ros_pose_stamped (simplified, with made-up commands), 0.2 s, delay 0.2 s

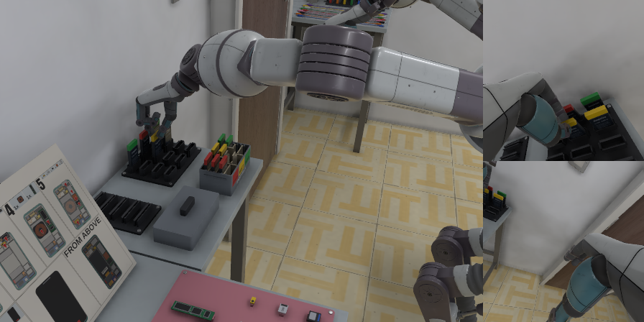R 601 -5 240, 0 0 -100, 100 0 0, 119, tips 21 -14 152, 30 130 154, 6 130 155. L 902 462 97, 9 3 -100, -91 -40 -10, 0, tips 22 -45 152, 24 -70 154, 9 -54 88. Base. Camera 84 1313 738, 45 -72 -53, -83 -55 4
right_pose: {position: {x: 0.6012, y: -0.0047, z: 0.2400}, orientation: {x: -0.707, y: -0.707, z: 0.000, w: 0.000}}
right_gripper: {position: 0.1190}
right_thumb: {thumb_x: 0.0213, thumb_y: -0.0135, thumb_z: 0.1519}
right_index: {index_x: 0.0300, index_y: 0.1296, index_z: 0.1536}
right_middle: {middle_x: 0.0057, middle_y: 0.1303, middle_z: 0.1545}
left_pose: {position: {x: 0.9020, y: 0.4617, z: 0.0968}, orientation: {x: -0.837, y: 0.545, z: -0.029, w: 0.039}}
left_gripper: {position: 0.0000}
left_thumb: {thumb_x: 0.0215, thumb_y: -0.0451, thumb_z: 0.1525}
left_index: {index_x: 0.0244, index_y: -0.0701, index_z: 0.1544}
left_middle: {middle_x: 0.0088, middle_y: -0.0541, middle_z: 0.0884}
base: {forward: 0.0000, left: 0.0000, turn_left: 0.000}

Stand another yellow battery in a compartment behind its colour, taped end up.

right_pose: {position: {x: 0.6011, y: -0.0049, z: 0.2400}, orientation: {x: -0.708, y: -0.707, z: 0.000, w: 0.000}}
left_pose: {position: {x: 0.9016, y: 0.4609, z: 0.1296}, orientation: {x: -0.837, y: 0.545, z: -0.029, w: 0.039}}
left_thumb: {thumb_x: 0.0223, thumb_y: -0.0513, thumb_z: 0.1505}
left_index: {index_x: 0.0255, index_y: -0.0633, index_z: 0.1527}
left_middle: {middle_x: 0.0088, middle_y: -0.0542, middle_z: 0.0830}
base: {forward: -0.0001, left: 0.0000, turn_left: 0.000}
